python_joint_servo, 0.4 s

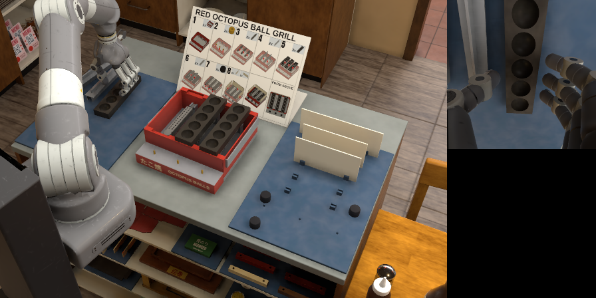R joints -50 66 -15 62 0 63 91, 580 479 915, 0 0 -100, 27 -96 0, 62, tips 0 -44 175, 30 41 178, 0 41 178, -30 41 178. Torso joints 885. Base. Camera -349 -769 2146, 53 45 -72, 63 -77 -1
arm.servo_j([-0.880, 1.153, -0.264, 1.080, 0.004, 1.099, 1.587])
arm.gripper.move(0.062)
arm.move_thumb(0.000, -0.044, 0.175)
arm.move_index(0.030, 0.041, 0.178)
arm.move_middle(0.000, 0.041, 0.178)
arm.move_ring(-0.030, 0.041, 0.178)
torso.move(0.885)
base.move(0.000, 0.000, 0.000)

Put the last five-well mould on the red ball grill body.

arm.servo_j([-0.874, 1.205, -0.261, 1.050, 0.011, 1.082, 1.593])
arm.move_index(0.030, 0.042, 0.178)
arm.move_middle(0.000, 0.042, 0.178)
